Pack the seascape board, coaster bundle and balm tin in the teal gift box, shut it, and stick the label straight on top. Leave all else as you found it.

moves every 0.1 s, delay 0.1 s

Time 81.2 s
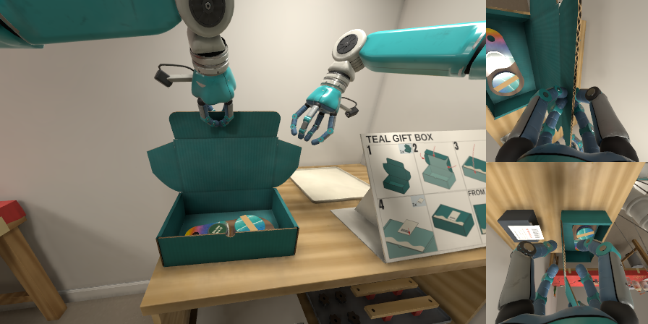C521 R543525357459591496443472423045t500471623i529500623m500529623r471500623e597487295 L485514345495573568423454544004t500510622i508500623m500492623r491500623e420483285

L501524491530499504500i476499482r525499482
L501525493531499504500i476499483r525499483
L500525495531500504500i476499483r524499483
L500525497530500504500t500486491i477499483r524499483
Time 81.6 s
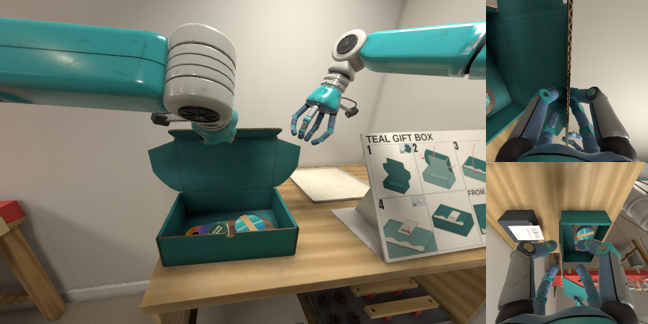C521 R543525357459591496443472423045t500471623i529500623m500529623r471500623e597487295 L485520341492534594427434517002t500509622i507500622m500493623r492500623e419492283

L500522499525499504500i477499483r524499483
L500509500506499502500i477499483r524499483
L500494499486500499500i477499483r525499483e495488503
L500484499474500498500t500487492i476499482r525499483
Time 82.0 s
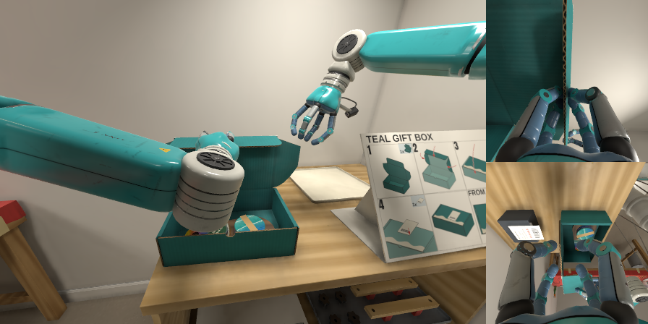C521 R543525357459591496443472423045t500471623i529500623m500529623r471500623e597487295 L485526340491501600429429494002t500508621i507500623m500493623r491500623e422501282

L500481499469500498500i476498482r525498483
L500481501468500498500i476498482r524498483
L500481503469500497500i476498482r524498483
L500483503474500497500i476498483r524498483
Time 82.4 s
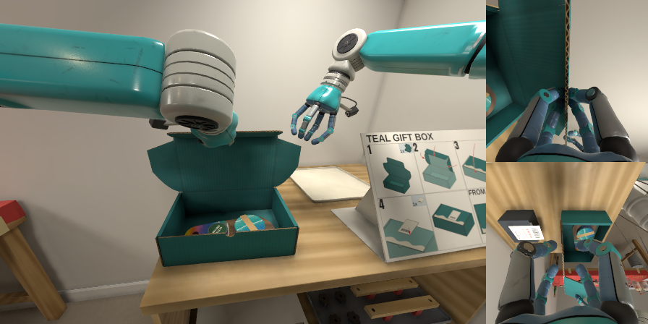C521 R543524357459591496443471423045t500471623i529500623m500529623r471500623e597487295 L485519340492544590426437524002t500508621i507500623m500493623r492500623e418491283

L500486502479500498500i476498483r524498483
L500491500488501499500i476498482r524498483
L501495499i476498482r524498483
Li476498482r524498483
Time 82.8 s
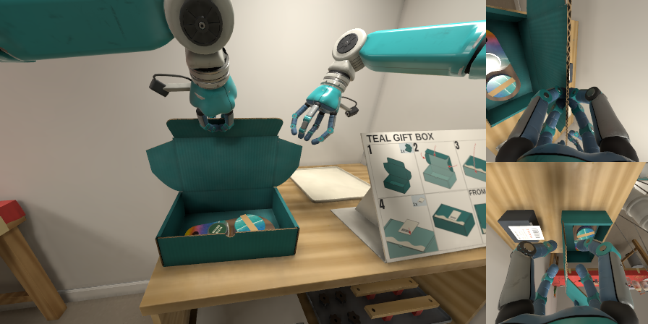C521 R543525357459591496443471423045t500471623i529500623m500529623r471500623e597487295 L485515341495569572424450542002t500508621i507500623m500493623r492500623e419485284

Li476498482r524498483
Li476498482r524498483
Li476498482r524498483
Li476498482r524498483
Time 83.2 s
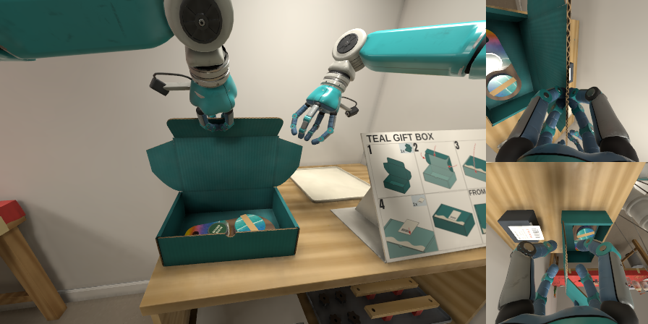C521 R543525357459591496443471423045t500471623i529500623m500529623r471500623e597487295 L485515341495569572424450542002t500508622i507500623m500493623r492500623e419485284

L501498497i476498482r524498483
Li476498482r524498483
Li476498482r524498483
L500499499i476498482r524498483
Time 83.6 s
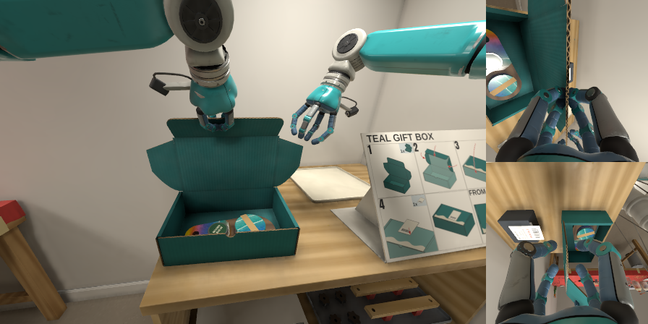C521 R543525357459591496443471423045t500471623i529500623m500529623r471500623e597487295 L485515341495569572424450542002t500508621i507500623m500493623r492500623e419485284

Li476498482m499525481r524498483
L500498498t500493496i487499492m500514491r513499492
L500497497t500499500i499500500m500501500r501500500
L500496497t500502500i501500500m500499500r499500500
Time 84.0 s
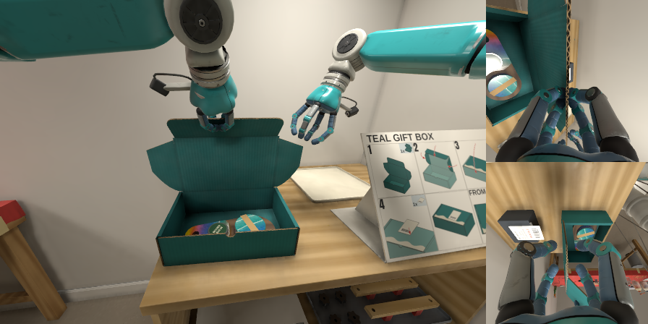C521 R543525357459591496443471423045t500471623i529500623m500529623r471500623e597487295 L485515341495569572424450542002t500508622i507500623m500493623r492500623e419485284

L500496497t500503500i502500500m500498500r497500500
L500493494t500503499i503500499m500497499r497500499
L501489490t500508500i510500499m500490499r491500499
L501485485t500518500i519500499m500481499r481500499
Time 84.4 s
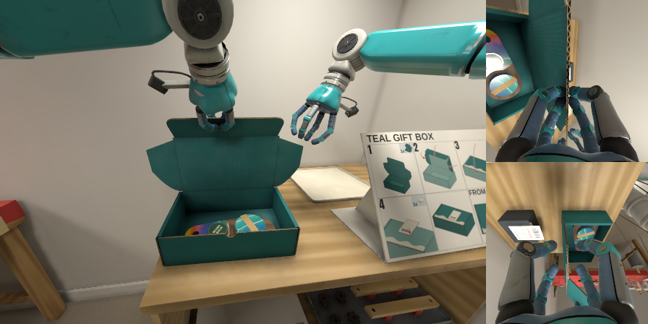C521 R543525357459591496443471423045t500471623i529500623m500529623r471500623e597487295 L485514340495569572424450542008t500511622i510500623m500490624r489500623e419484284

L500481480499500499500t500517501i518500500m500482500r482500500
L492477480496501497500t500510501r488500501
L477473482493503495500i506500501r495500501
L460474489489505492500m500498500
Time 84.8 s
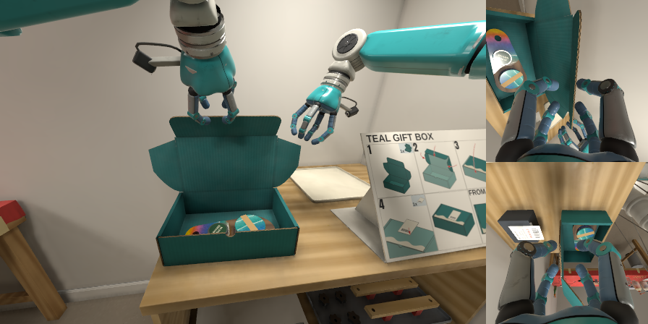C521 R543525357459591496443471423045t500471623i529500623m500529623r471500623e597487295 L484506332497571570423453544043t500529623i527500623m500473623r472500623e416481284

L447481501485506489500
L440490512482507487500
L439500518481508486500
L444514521480508486500
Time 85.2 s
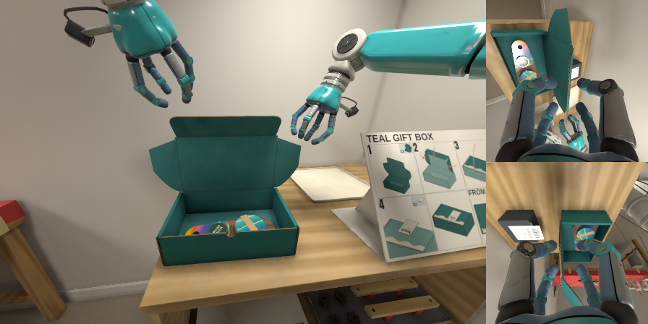C521 R543525357459591496443471423045t500471623i529500623m500529623r471500623e597487295 L464499332514583553422476558045t500529623i529500623m500471623r470500623e395480276

L451528522480508487500
L458538523482507488500
L464543522484506489500
L473540518487505492500
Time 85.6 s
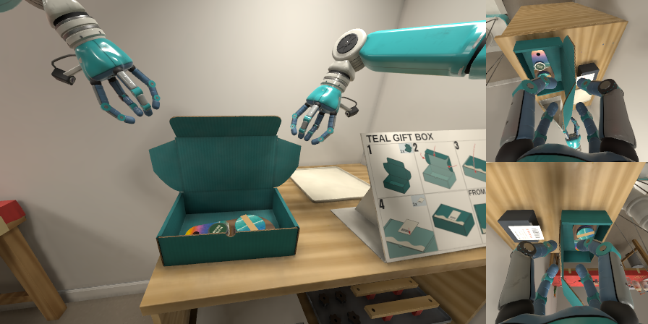C521 R543525357459591496443472423045t500471623i529500623m500529623r471500623e597487295 L442510341537590525428511569045t500529623i529500623m500471623r470500623e387487270

L485532512492503495500
L494519506497501498500
L498508502499500500500
hold
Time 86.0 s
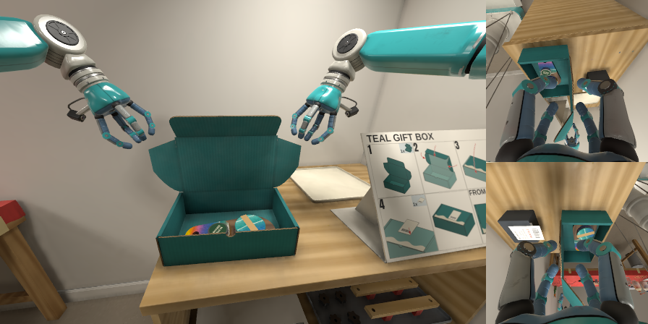C521 R543525357459591496443471423045t500471623i529500623m500529623r471500623e597487295 L434524346546588510433527569045t500529623i529500623m500471623r470500623e391492272

hold
hold
hold
hold
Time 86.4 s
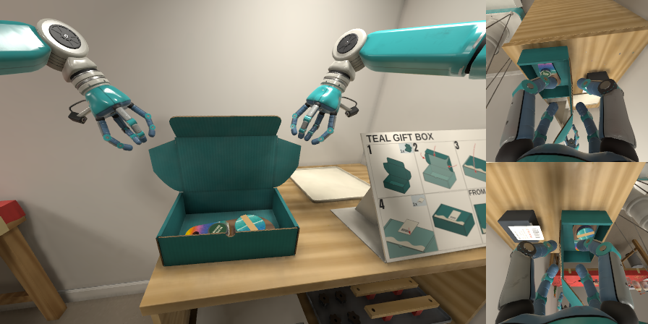C521 R543525357459591496443471423045t500471623i529500623m500529623r471500623e597487295 L434525347546588510433527569045t500529623i529500623m500471623r470500623e392492273

L499498499
L499498500
hold
hold
hold
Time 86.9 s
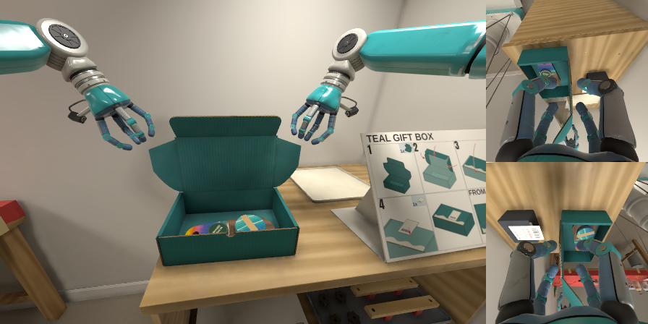C521 R543525357459591496443471423045t500471623i529500623m500529623r471500623e597487295 L434525347546588510433527569045t500529623i529500623m500471623r470500623e392492273

R502508505501502500500t500505500i495500500m500495500r505500500 L502507505497500499500t500495500i495500500m500504500r505500500
R502518511502503500500 L504516511495499499500
R498524509t500505500i494500500m500495500r505500500 L509521510496499499500t500495500i494500500m500504500r505500500
R492525503501501500500t500505500i494500500m500494500r505500500 L512523504498499500500t500495500i494500500m500504500r506500500
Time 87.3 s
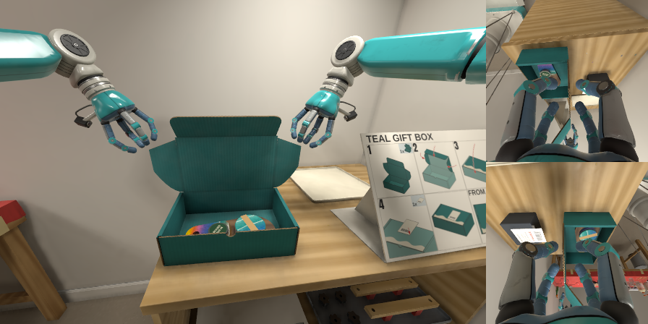C521 R544529359459591498441472424038t500474623i526500623m500526623r474500623e595488295 L435529349547588507433530568039t500526623i527500623m500473623r473500623e396492276

R489522498t500505500i494500500m500495500r505500500 L511521500t500495500i494500500m500504500r505500500
R492516498t500505500i494500500m500494500r505500500 L509517499t500495500i494500500m500504500r506500500
R496508499t500505500i494500500m500494500r505500500e497501501 L506508500t500495500i494500500m500504500r506500500
R499503499t500505500i494500500m500494500r505500500 L502502499t500495500i494500500m500504500r506500500
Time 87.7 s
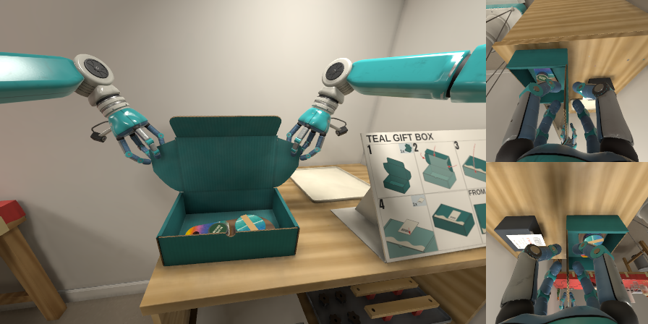C521 R540538360459591499441473424027t500480623i519500624m500520623r479500623e592493295 L439538351547588506432532567029t500520623i520500623m500477623r479500623e401496277

Rt500505500i494500500m500494500r505500500 Lt500495500i494500500m500504500r506500500
Rt500505500i494500500m500494500r506500500 Lt500495500i494500500m500505500r506500500
Rt500505500i494500500m500494500r506500500 Lt500495500i494500499m500505500r506500499
Rt500505500i494500500m500494500r506500500 Lt500495500i494500499m500505500r506500499
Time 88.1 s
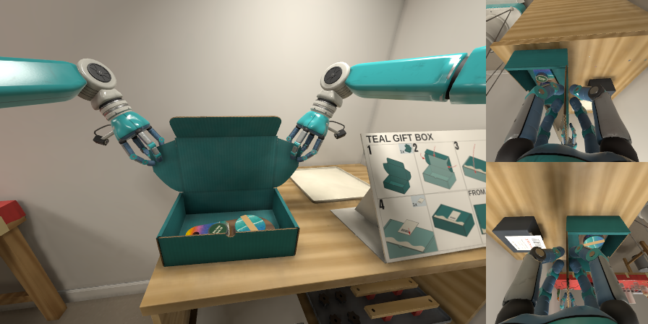C521 R540540360459591499441473424014t500486623i513500624m500514624r485500624e593493295 L440539351547588506432532567019t500514623i514500624m500482623r486500624e401497277

Rt500505500i493500499m500494499r506500499 Lt500495500i494500500m500505500r506500500
R500498499t500500499i497500499m500493499r506500499 Lt500495500i499500500m500505500r505500500
Rt500502499i496500498m500496498r503500499 Lt500500499m500505500r500500499
Rt500509495i486500492m500487492r512500493 Lm500505500r499500499
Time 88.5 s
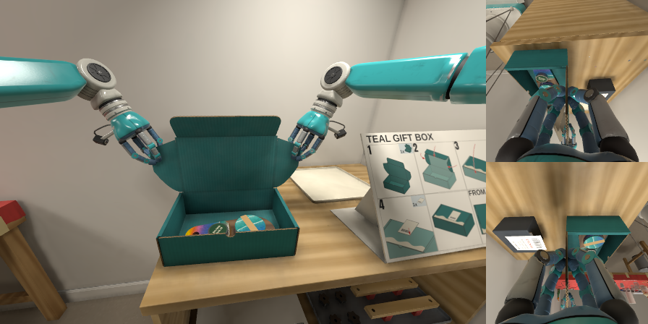C521 R540540360459591499441473424006t500490624i509500625m500509624r490500624e593493295 L440539351547588506432531567008t500509624i510500625m500487623r490500624e401497277

Rt500516491i478500485m500479485r520500486 Lt500501499m500506500
Rt500519488i473500480m500474481r525500481 Lt500494498i492500496m500505497r508500497
Rt500517489m500475482r524500483 Lt500487494i483500490m500514491r518500490
Lt500481489i475500483m500522483r526500483
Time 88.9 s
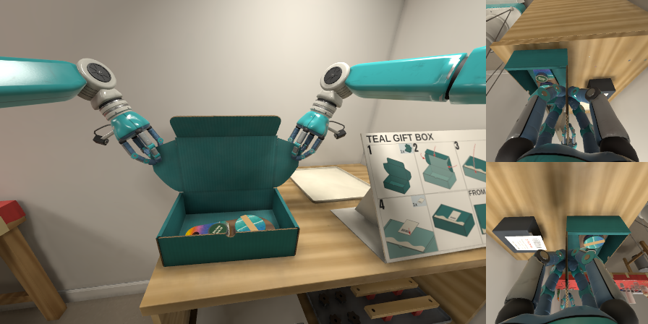C521 R540540360459591499441473424002t500492623i507500623m500507623r492500622e592493295 L440539351547588506432532567005t500510623i510500624m500491624r490500623e401497277

L500498499i475500483m500523483r526500482
Lt500483489
R501497499
hold
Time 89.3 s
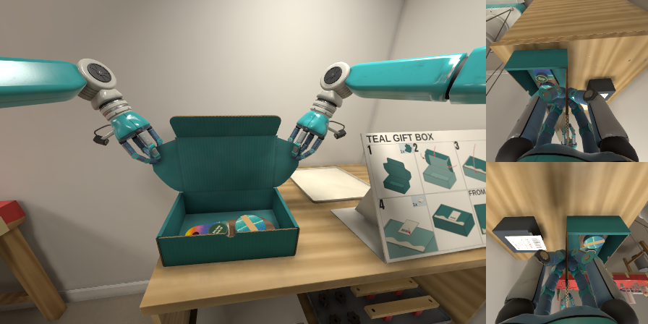C521 R540540360459591499441473424002t500492622i507500623m500507623r492500622e592493295 L440539351547588506432532567001t500507623i508500623m500492622r493500623e401497277

R501497499 Li476501483
R501497499
hold
hold
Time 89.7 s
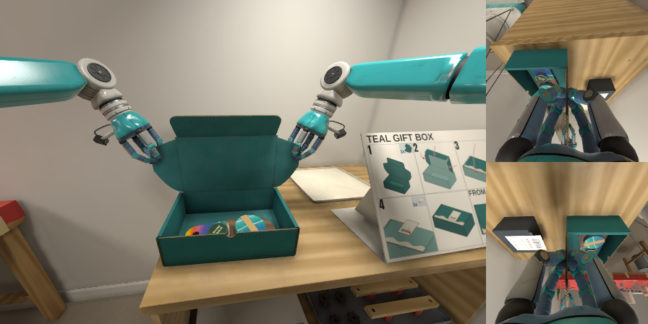C521 R540540360459591499441473424002t500492622i507500623m500507623r492500622e593493295 L440539351547588506432532567001t500507623i508500623m500492622r493500623e401497277

R501497495500507500500 L500498495500493500500
R501497492500514500500 L501498491500485500500
R500498488500519500500 L502499487500479500500
R499498487500522501500 L503499485500475499500i477501484r524501483e473510480
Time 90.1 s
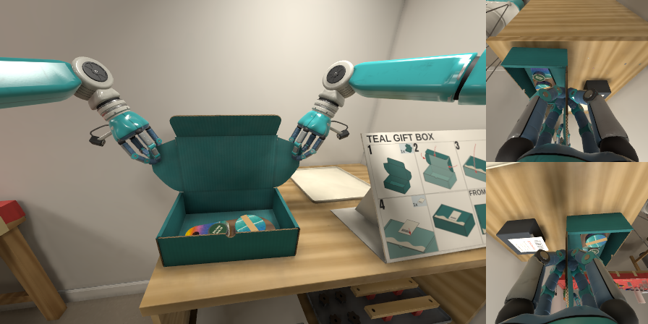C521 R540540359460591503433473430002t500492623i507500623m500507623r492500622e596494293 L440539349546588510426531559002t500507623i508500623m500492622r493500623e397499274

R498498485500525501500 L505499485501473499500
R496498484501527501500 L507499484501472499500
R494499483502528501500i476499482r523499484 L509499484502472498500
R493500482503528502500 L510500484503472498500i477501485m499522484r524501483
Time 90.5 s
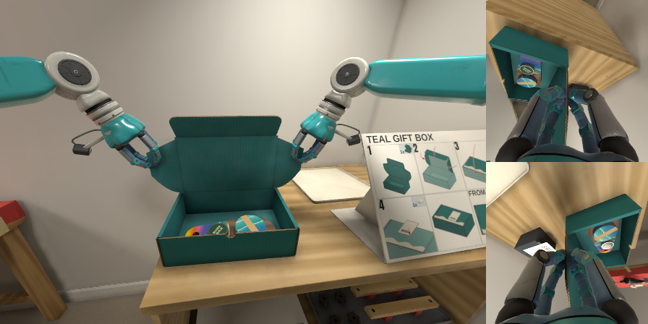C521 R539540353463591518413473458002t500492623i507500623m500507623r492500622e606496289 L442540344538588529409531526002t500507623i507500622m500492622r493500623e387503266

R491500482504528503500 L511501484504472498500i477501485m499522484r524501483
R491501483504529503500 L513502485504472498500i477501485m499522484r524501483
R490502484505528504500 L513502485505472497500i477502484m499522484r524501483
R489502484506528504500 L514503486506473497500i477502484m499522484r524502483
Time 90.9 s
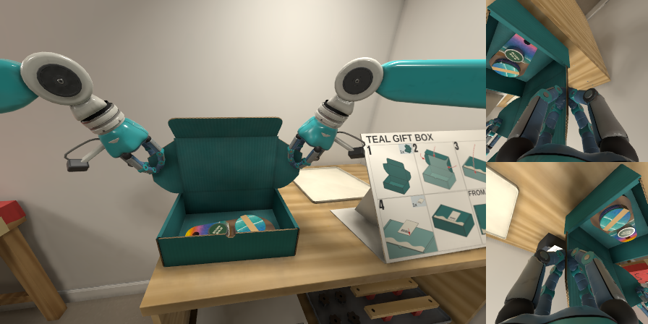C521 R536541347471588537404471495002t500492623i507500623m500507623r492500622e610498286 L446541338524585547406533490002t500507623i507500623m500492622r493500623e384508262

R488503485506527505500 L514504487507473496500i477502484m499522484r524502483
R488505486507527505500 L514506488508473496500i477502484m499522484r524502483
R489508485510526506500 L514509487511475495500i477502484m499522484r524502483
R490510484513524507500 L514511486514477495500i478502484m499522484r524502483
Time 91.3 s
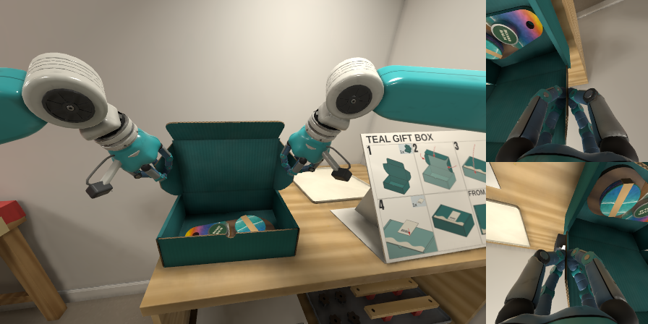C521 R531543341484582555412463529002t500492623i507500623m500507623r492500622e606506286 L452543333506578562419540458002t500507623i507500623m500492622r493500623e390516261

R490512483515522509500 L513513485516478495500i478502484m499522483r524502483
R491514484518520509500 L512515486518480494500i478502484m499523483r524502483
R496519484522512507500 L507520485522488497500i478502484m499523483r524502482
R501523484524503503500 L502524484524496501500i478502485m499523483r524502483
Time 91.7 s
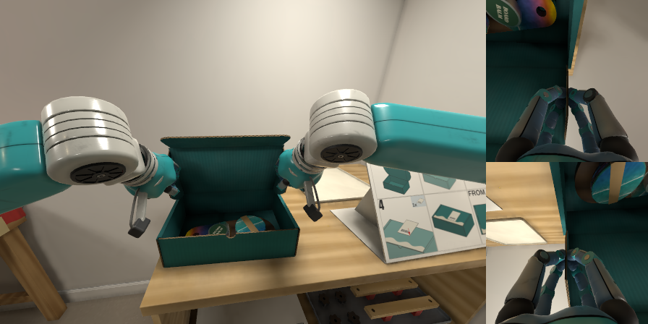C521 R527548335496566575430445545002t500492623i506500623m500508623r492500622e599519282 L457548328489561579438558447002t500507623i507500623m500492622r493500623e399530257

R504519488520497499500e509515484 L498520488520503505500i478502485m499523483r524502483
R505513492514494496500 L496513492513506506500i478502485m498523483r524502483
R504506496507496497500 L496507496506504504500i478502485m498523483r524502483
L498502498502501502500i478502485m498523483r524502483
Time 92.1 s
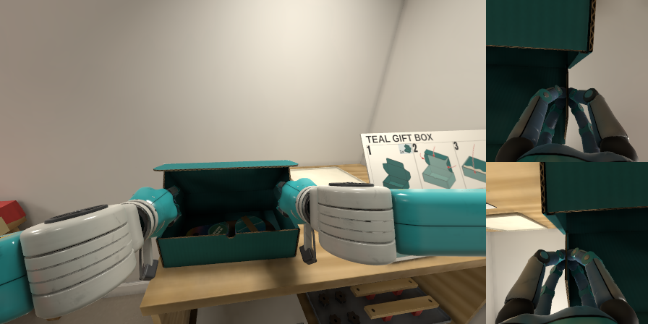C521 R527555330494544590430434528002t500492623i507500623m500507623r492500622e602526275 L458555323488537592436568464002t500507623i507500623m500492622r493500623e396537247

R501499499500500500500 Li478502485m498523483r524502483
Li478502485m498523483r524502483
Rt500513492i481499488m500480487r517499489 Li478502485m498523483r524502483
Rt500505498i493500497m500493497r506500497 Li478503485m498523483r524502483
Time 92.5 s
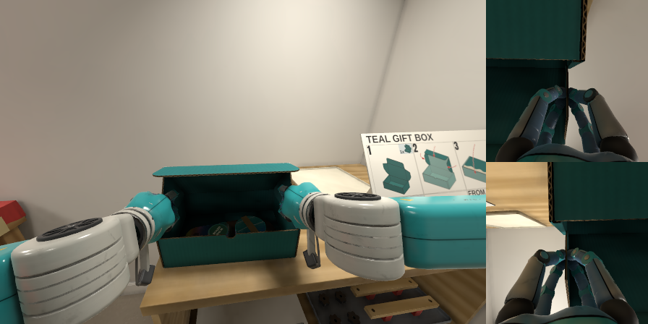C521 R528557330493541591428434524002t500492623i507500623m500507623r492500622e603527275 L457556323490534593433567468002t500507623i507500623m500492622r493500623e396537247

R501498498t500499500i501500500m500501500r499500500 Li478503485m498523483r524502483
R500498497t500498500i502500500m500502500r498500500 Li478503485m498523483r524503483
R500497496t500497499i503500499m500503499r497500499 Li478503485m498523483r524503483
R501494490t500496499i503500499m500503499r496500499 Li478503485m498523483r524503483
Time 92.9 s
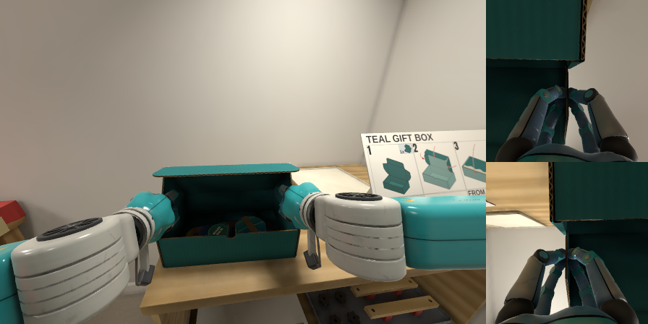C521 R528557329493541591428434524006t500490623i509500624m500510624r490500623e603527275 L457556323490534593433567468002t500507623i507500623m500492622r493500623e396537247

R502492484t500487500i514500499m500513499r487500500 Li478503485m498523483r524503483
R502490480t500479500i521500500m500524499r480500501 Lt499483488i478503485m498523483r524503483
R503488477t500475500i526500500m500528499r474500501 Lt499483488i478503485m498523483r524503483
R508487474497500500500t500474500i528500500m500528500r472500500 Lt499483488i479503485m498523483r524503483
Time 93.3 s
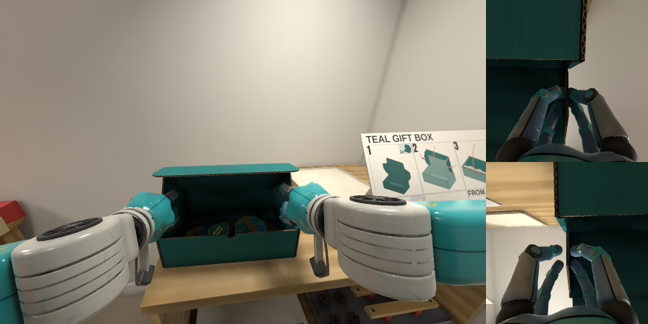C521 R529554323493541591429434524030t500477623i520500623m500520623r480500623e604528273 L457556323490534593433567468002t500507623i507500623m500492622r493500623e396537247

R517487475495500499500t500483500i521500500e516493496 Lt499483488i479503485m498523482r524503482
R529492493493499499500r488500500 Lt499483489i479503486m498523483r524503483
R539498515491499500500m500504500 Lt499483489i479503486m498523483r524503483
R543500533489499501500 Lt499483489i479503486m498523483r524503483
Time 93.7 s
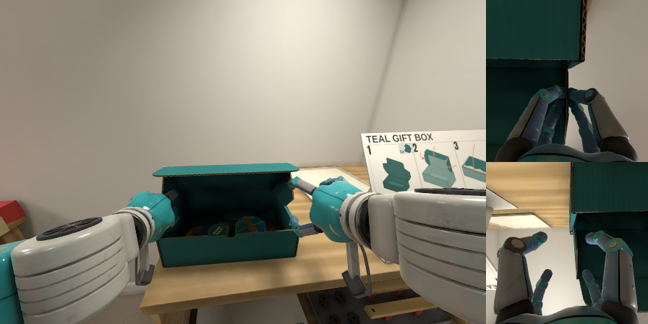C521 R534550314493546589428436527079t500454623i545500623m500546623r455500623e612524271 L457556323490534593433567468002t500507623i507500623m500492622r493500623e396537247

R542497543488498501500r499500500e537453496 Lt499483489i479503486m498523483r524503483
R532484545487496502500e526449503 Lt499483489i479503486m498523483r524503483
R518471542487496503500e512451511 Lt499483489i479503486m498523483r524503483
R496459531486496502500 Lt499483489i479503486m498523483r524503483
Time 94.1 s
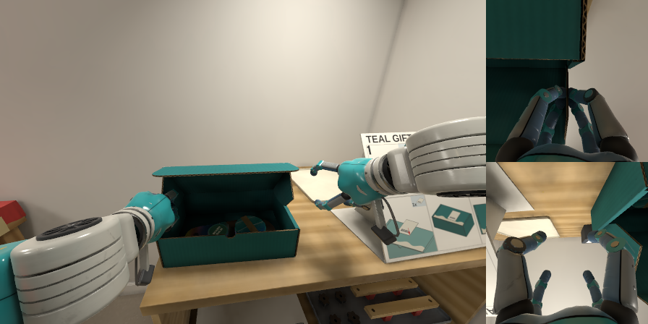C521 R553548332489562578428441537082t500452623i548500623m500548623r452500623e627505269 L457556323490534593433567468002t500507623i507500623m500492622r493500623e396537247

R475452518484497501500 Lt499483489i479503486m498523483r524503483
R458455506481497499500 Lt499483489i479503486m498523483r524503483
R448463496478497497500 Lt499483489i479503486m497523483r524503483
R443471490476498495500 Lt499483489i479503486m497523483r524503483
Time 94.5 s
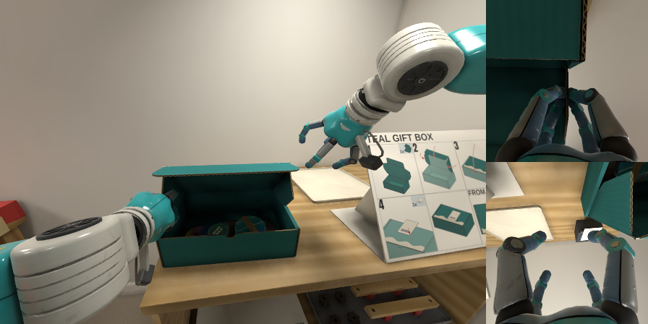C521 R545530341485578561427450546082t500452623i548500623m500548623r452500623e620489282 L457556323490534593433567468002t500507623i507500623m500492622r493500623e396537247

R440476486475500493500 Lt499483488i479503486m497523483r524503482
R439481484475501492500 Lt499483488i479503486m497523483r524503482
R438485483475501493500 Lt499483488i479503486m497523483r524503482
R439489482477501494500 Lt499483488i479503486m497523483r524503482
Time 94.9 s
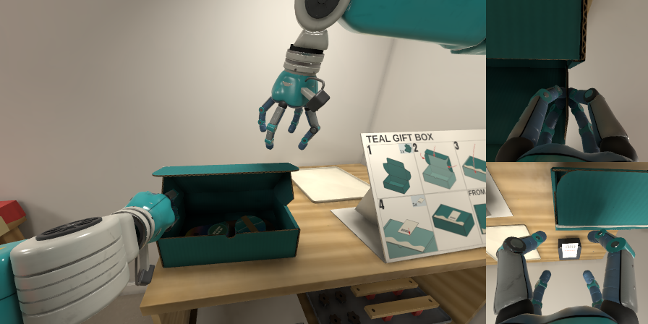C521 R519520335493596528423476560082t500452623i548500623m500548623r452500623e590481297 L457556323490534593433567468002t500507623i507500623m500492622r493500623e396537247

R440491481480500495500 Lt499483488i479503486m497523483r524503482
R442494481484500497500 Lt499483489i479503486m497523483r524503482
R447498483488501498500 Lt499483489i479503486m497523483r524503482
R463505487493501499500 Lt499483489i479503486m497523483r524503482
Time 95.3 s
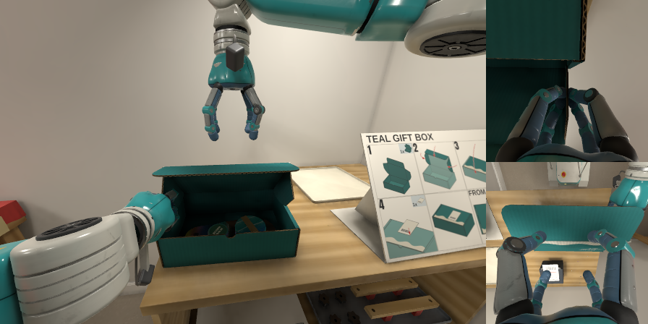C521 R493516327500600497423502563082t500452623i548500623m500548623r452500623e557477299 L457556323490534593433567468002t500507622i507500623m500492622r493500622e396537247

R479511491496500500500 Lt499483488i480503486m497523483r524503482
R492516495 Lt499483488i480503486m497523483r524503482
R498517498 Lt499483488i480503486m497523483r524503482
R500511498 Lt499483488i480504486m497523483r524503482
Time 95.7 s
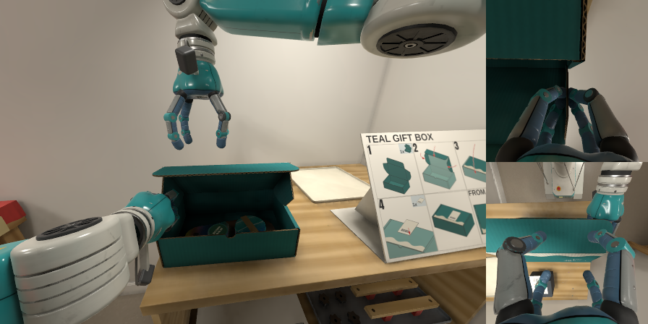C521 R482520323501599489423508563082t500452623i548500623m500548623r452500623e545478296 L457556323490534593433567468002t500507622i507500623m500492622r493500622e396537247

Lt499483489i480504487m497523483r524503482
Lt499483489i480504487m497523483r524503482
Lt499483489i480504487m497523483r524503482
Lt499483489i480504487m497523483r524503482
Lt499483489i480504487m497523483r524503482
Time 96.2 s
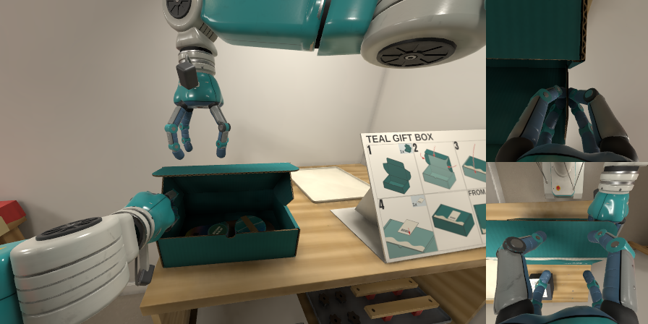C521 R482524322501599490423507563082t500452623i548500623m500548623r452500623e545480296 L457556323490534593433567468002t500507623i507500623m500492622r493500622e396537247

R500499500 Lt499483489i480504487m497523483r524503482
R500500500 Lt499483489i480504487m497523483r525503482
Lt499483488i480504487m497523483r525503482
Lt499483489i480504487m497523483r525503482
Lt499483489i480504487m497523483r525504482
Lt499483489i480504487m497523483r525504482
R500501499 Lt499491495i489502494m498512492r513502492
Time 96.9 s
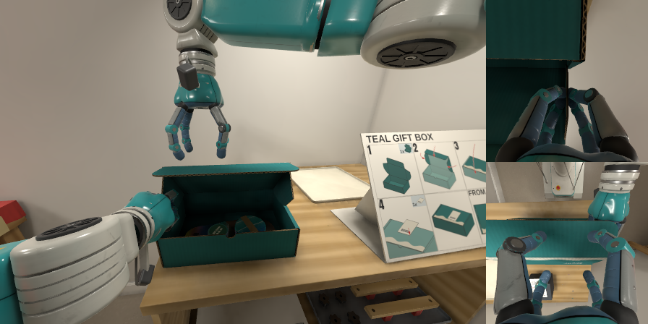C521 R482524322501599490423507563082t500452623i548500623m500548623r452500623e545480296 L457556323490534593433567468002t500507623i507500623m500492622r493500623e396537247

R501504498 L500499498t500500499i499500500m500501500r501500500
R501507497 L500498497t500502500i501500500m500499500r499500500
R502508497500501500500e502502502 L500498497t500503500i502500500m500498500r498500500
R502505497 L501497493t500503499i503500499m500497499r497500499
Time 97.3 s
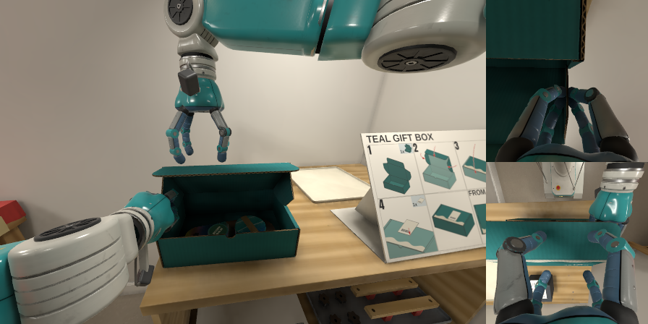C521 R482526322501599490423507563082t500452623i548500623m500548623r452500623e546482296 L457556322489534593433567468006t500509623i509500623m500490623r491500623e396537246

R501501498 L501495487t500507499i508500499m500492499r492500499e498500498
L502492482t500517500i517500500m500483500r481500499
L502490479t500524501i523500501m500477501r475500500
L500489473498501501500i521500501m500481501
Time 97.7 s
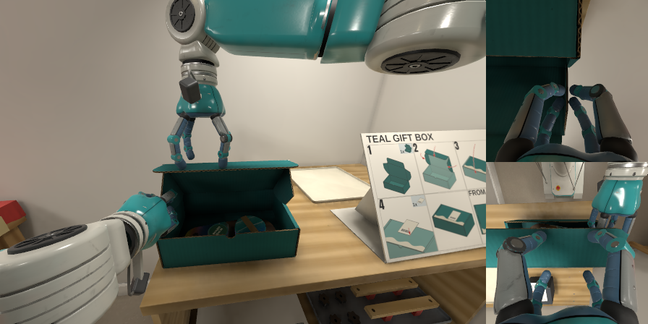C521 R483528321501599490423507564082t500452623i548500623m500548623r452500623e547482296 L458554318489534593433567468021t500518622i516500622m500483622r484500622e395537245

L496486467495503502500
L486488473492504503500e480490494
L473493490490505505500e469478496
L462499509487507507500m500499500e461465498
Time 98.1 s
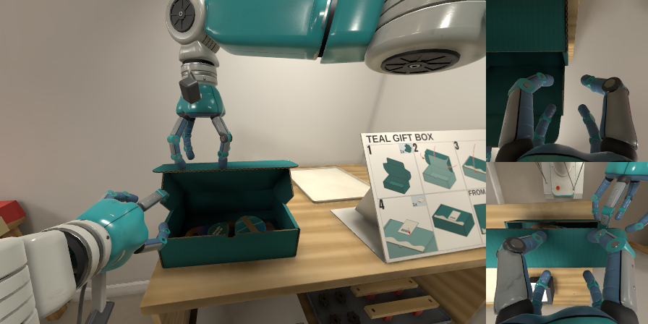C521 R483528321501599490423507564082t500452623i548500623m500548623r452500623e547482296 L457550306492539592431564466058t500536623i535500624m500465623r465500623e390536242

L456504525483510508500e458452502
L454507535480512509500e463445506
L455509540478514509500e472444510
L459509542477515507500
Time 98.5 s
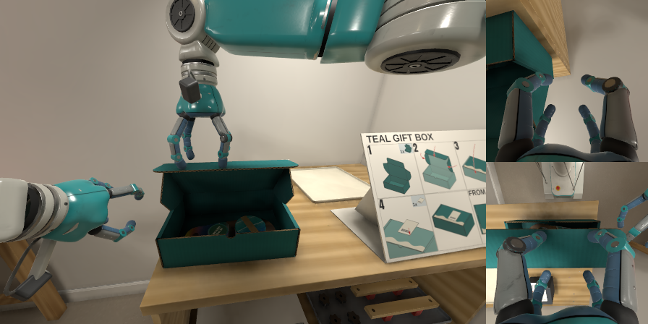C521 R483528321501599490423507564082t500452623i548500623m500548623r452500623e547482296 L437552315497561579419545463059t500537623i537500624m500464623r463500623e373517242

L463508546477517505500
L475504547478517502500
L493499547480516500500
L510495545481516499500
